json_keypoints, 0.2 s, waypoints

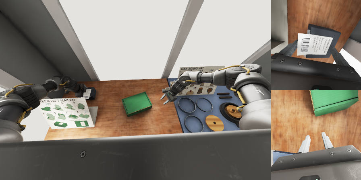R 464 -267 122, -11 32 -94, 95 32 0, 40. L 590 454 91, 24 0 -97, 97 3 24, 110. Base. Camera 119 -3 850, 54 -3 -84, -5 -100 0
{"right": {"points": [477.1, -305.9, 234.6, 435.8, -276.7, 121.8, 492.8, -257.7, 121.8]}, "left": {"points": [560.9, 453.9, 207.7, 652.8, 456.3, 106.8, 526.6, 452.6, 75.6]}, "base": [0.0, 0.0, 0.000]}

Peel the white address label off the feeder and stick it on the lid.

{"right": {"points": [477.6, -305.7, 234.4, 436.1, -276.5, 121.6, 493.1, -257.6, 121.5]}, "left": {"points": [566.3, 453.4, 227.6, 658.4, 455.7, 126.9, 532.4, 452.2, 95.4]}, "base": [0.2, 0.0, 0.000]}
